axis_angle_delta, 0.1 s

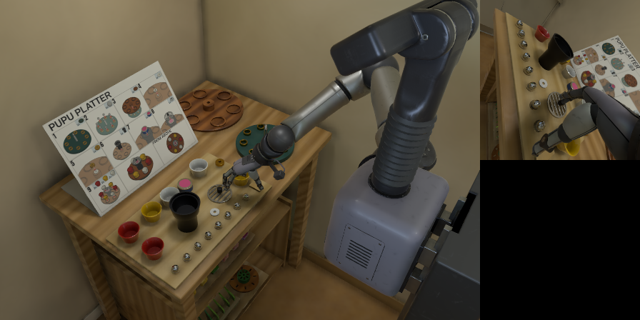R 455 -140 68, 0 -2 -100, 83 56 -1, 81, tips 13 -11 103, 20 89 104, 5 90 105, -8 34 56. Base. Camera -53 555 975, 44 -59 -68, -80 -60 0

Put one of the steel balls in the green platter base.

position: 0.0 -0.9 -0.1; rotation: 0.59 0.43 0.69 1.5; thumb: 0.0 0.0 0.0; index: 0.0 0.0 0.0; middle: 0.0 0.0 0.0; ring: 0.0 0.0 0.0
base: 0.0 0.0 0.0
